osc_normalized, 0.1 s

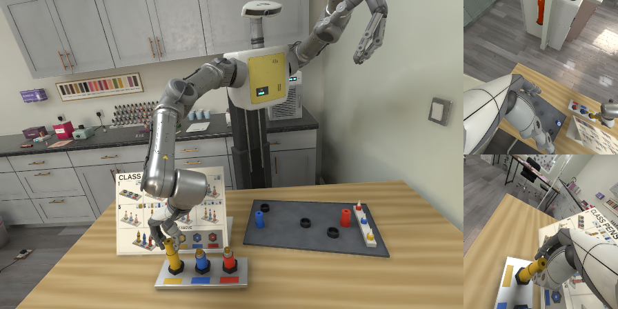R 553 -684 113, 0 0 -100, -82 -58 0, 25, tips 15 29 134, 26 70 135, 6 70 135, -11 47 60. L 694 -204 586, -43 -54 -73, -79 -17 59, 104, tips 9 10 133, 25 -112 135, 6 -113 135, -11 -113 131. Base. Camera 1109 -708 593, -83 38 -40, 46 88 -12

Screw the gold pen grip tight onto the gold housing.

[0.002, 0.002, -0.003, -0.010, -0.006, 0.271, 0.49, 0.000, 0.000, 0.000, 0.000, 0.000, 0.000, 0.000, 0.000, 0.000, 0.000, 0.000, 0.000, 0.000, 0.000, 0.000, 0.000, 0.000, 0.000, -1.00, 0.000, 0.000, 0.000, 0.000, 0.000, 0.000, 0.000, 0.000, 0.000, 0.000, 0.000, 0.000, 0.000, 0.000, 0.000]
